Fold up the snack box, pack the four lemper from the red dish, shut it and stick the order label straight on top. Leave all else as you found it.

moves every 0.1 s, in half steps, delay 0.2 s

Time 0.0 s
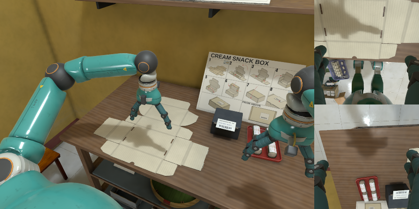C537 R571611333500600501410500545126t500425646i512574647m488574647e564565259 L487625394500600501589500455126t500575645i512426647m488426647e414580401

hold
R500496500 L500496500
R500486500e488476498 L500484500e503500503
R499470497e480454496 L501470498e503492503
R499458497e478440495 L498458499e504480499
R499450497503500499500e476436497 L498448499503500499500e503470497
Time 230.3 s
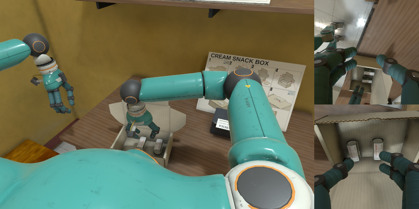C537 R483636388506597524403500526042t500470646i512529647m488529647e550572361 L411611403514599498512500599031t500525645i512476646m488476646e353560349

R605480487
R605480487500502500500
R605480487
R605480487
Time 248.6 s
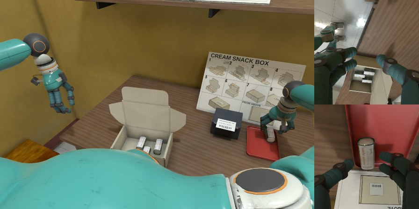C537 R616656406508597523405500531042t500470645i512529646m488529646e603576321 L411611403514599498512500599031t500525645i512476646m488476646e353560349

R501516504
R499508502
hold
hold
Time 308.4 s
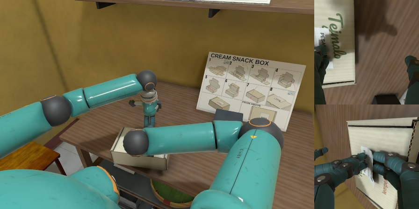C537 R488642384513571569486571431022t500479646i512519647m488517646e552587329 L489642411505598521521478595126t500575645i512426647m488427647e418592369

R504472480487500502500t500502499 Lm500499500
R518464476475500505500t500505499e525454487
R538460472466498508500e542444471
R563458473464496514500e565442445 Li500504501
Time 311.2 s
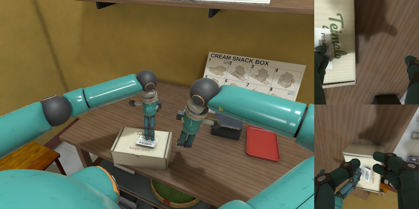C537 R517624372486594531480528406020t500481646i512518647m488518646e578567301 L489642411505598521521478595126t500575645i512426647m488426647e418592369

L493514475i500501501
L492514472i500496499m500498499
L492516470i500490497
L493516475i500483495m500498499
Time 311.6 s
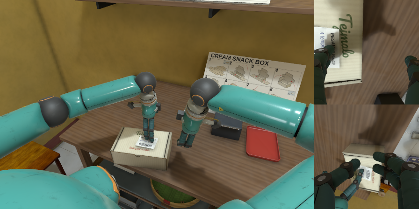C537 R517624372486594531480528406020t500481646i512518647m488518646e578567301 L488642407505597522521477595124t500575645i512439651m488429648e415593370

Li500481494
Li500480493
Li500481493
Li500484493
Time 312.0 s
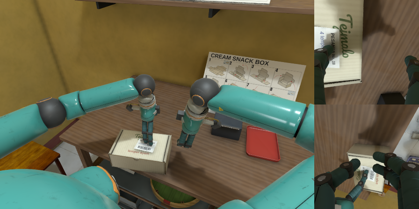C537 R517624372486594531480528406020t500481646i512518647m488518646e578567301 L488642404505597522521477595126t500575646i512434650m488427647e413594370

Li500488494
Li500495497
L500500500502500501500i500505502
L500498500504500501500i500509504
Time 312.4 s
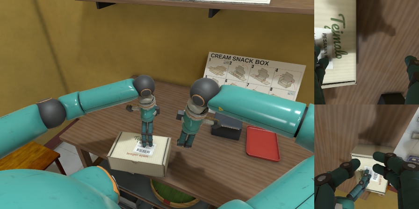C537 R517624372486594531480528406020t500481646i512518647m488518646e578567301 L488642403505597522521477595126t500575645i512417643m488426646e413595370

L495494509506498500500
L489488522i500505502
L485488533
L483498541501500498500
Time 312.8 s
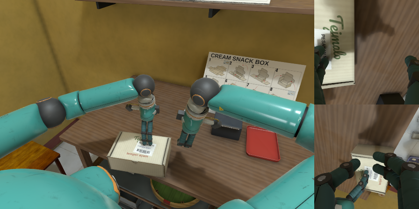C537 R517624372486594531480528406020t500481646i512518647m488518646e578567301 L487641405505597524520475595126t500575645i512424646m488426646e413594370

L484508537
L489510522
L498508508
L499506502
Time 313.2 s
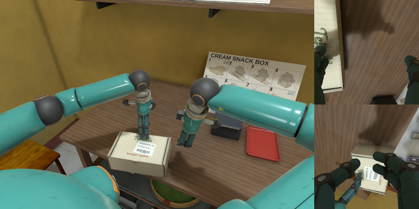C537 R517624372486594531480528406020t500481646i512518647m488518646e578567301 L483641412505597525520475595126t500575646i512426646m488426646e411593371

hold
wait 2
L500504500
L500508500
L500512500
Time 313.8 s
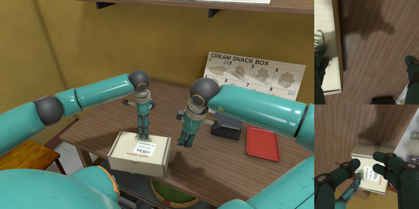C537 R517624372486594531480528406020t500481646i512518647m488518646e578567301 L483641413506597525520475595126t500575646i512426646m488426646e411593371

L500514500
L498514493
L497514482
L495512475i500499500
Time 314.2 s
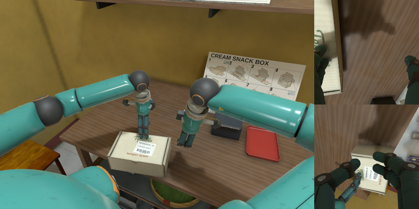C537 R517624372486594531480528406020t500481646i512518647m488518646e578567301 L483642413506597524520475595126t500575646i512426646m488426646e411593371

L494512471m500495499
L492512470504500501500m500491498
L492512472m500490497
L493512477m500488496
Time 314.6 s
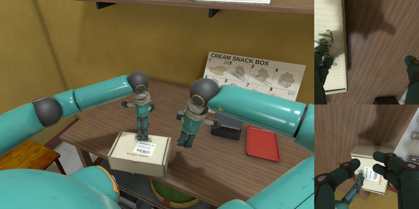C537 R517625372486594531480528406020t500481646i512518647m488518646e578567301 L483642409506597523520476595126t500575646i512426646m488433649e409594371

Lm500489495
Lm500489495
Lm500490496
Lm500490496
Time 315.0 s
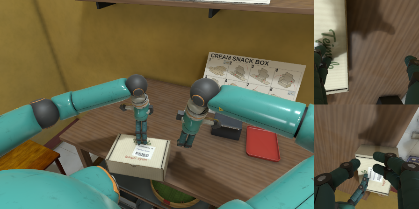C537 R517624372486594531480528406020t500481646i512518647m488518646e578567301 L482642405506597524520476595126t500575646i512425646m488428648e407596371

R502494501497500501500t500492500i500508500m500509501 L499506497i500501501
R504484499493500502500t500484500i500516500m500517501 L499496497i500503501
R504476499491500501500t500482500i500518500m500519501 L494480498
R504474499491500501500m500513500 L488460498503500499500m500501500
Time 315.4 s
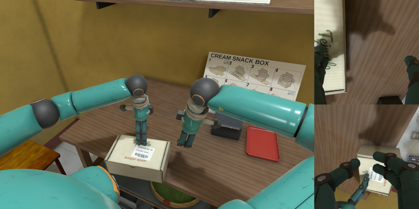C537 R517624372485594530480527406023t500479646i512520647m488519646e578567301 L482642405505597523520476595126t500575645i512423646m488424646e407596371

R503482499493500502500 L470454495499502496500i500499500m500506502
L446456492497502495500i500499500
R500500500 L426462489496502492500m500504502
Ri500501500 L416464486496502492500
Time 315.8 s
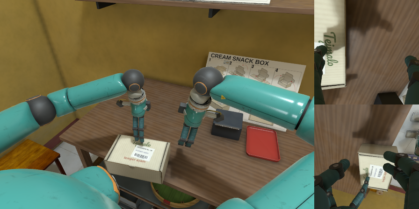C537 R518619371484596525479521404057t500462646i512537647m488537647e577565302 L479635404507597524520475595126t500575645i512427647m488422645e403593372

L411464485495502490500
L411464485495502490500
L412466485494504492500
L414468486494504492500e409482484
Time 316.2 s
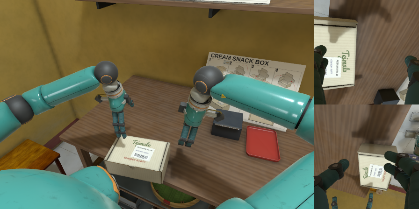C537 R518619371484596524480521404059t500461646i512537647m488537647e577565301 L464627401512597523520475595126t500575645i512426647m488425646e384593373

L428474488495502494500e417470485
R500500500 L450482493497500497500e443476487
L472490495497500497500
hold
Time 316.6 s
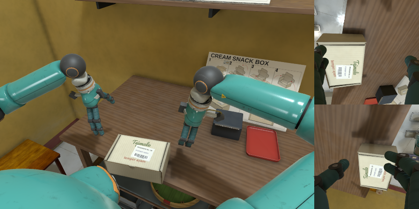C537 R518619371484596524480521404059t500461646i512538647m488538647e577565302 L444619398520596519520477595126t500575645i512426647m488426647e364590370

hold
hold
hold
hold
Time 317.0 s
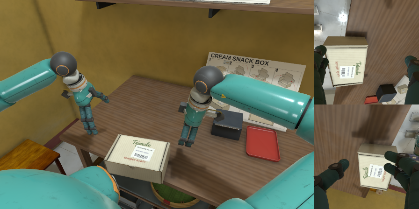C537 R518619371484596524480521404059t500461646i512538647m488538647e577565302 L440618397521596518520478595126t500575645i512426647m488426647e360589369

hold
R498500499
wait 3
L515506498501502503500
L535514496
L563524492501502503500
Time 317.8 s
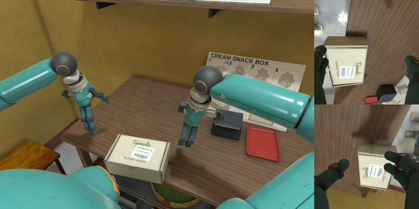C537 R517619371484596524480521404059t500461646i512538647m488538647e577565302 L440618397521596518520478595126t500575645i512426647m488426647e360589369

L585532491503504505500
L600536489505504506500
L602538488505504506500
L597540484504502508500
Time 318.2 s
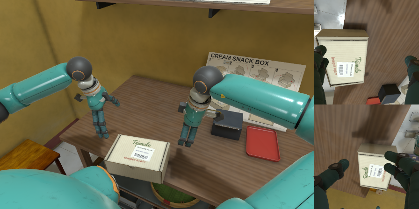C537 R517619371484596524480521404059t500461646i512538647m488538647e577565302 L453623396519596519523477595126t500575645i512426647m488426647e372591372

L589538482504500508500
L580536479505498510500
L567536479505498512500
L552536483503498509500
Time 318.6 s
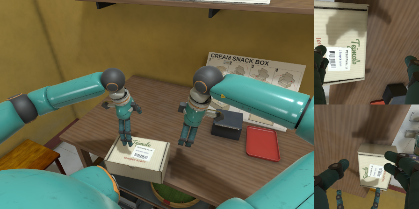C537 R517619371484596524480521404059t500461646i512538647m488538647e577565302 L473631393513597521525476594126t500575645i512426647m488426647e393593374

L533534487503498505500
R500500500 L517524493
L507516498
hold
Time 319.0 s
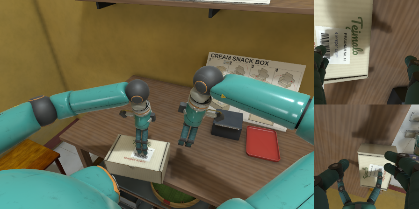C537 R518619371484596524480521404059t500461646i512538647m488538647e577565302 L485639390506597523526476594126t500575645i512426647m488426647e407594371

L500504500
hold
hold
hold
L500504500
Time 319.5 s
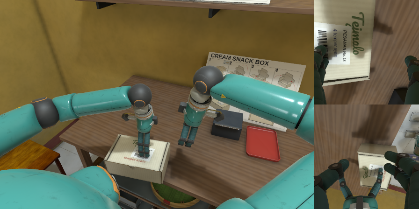C537 R518619371484596524480521404059t500461646i512538647m488538647e577565302 L486641389506597524525476594126t500575645i512426647m488426647e408595371

L500508500
L500510500
L500510500
L500512500
L500512500m500501500
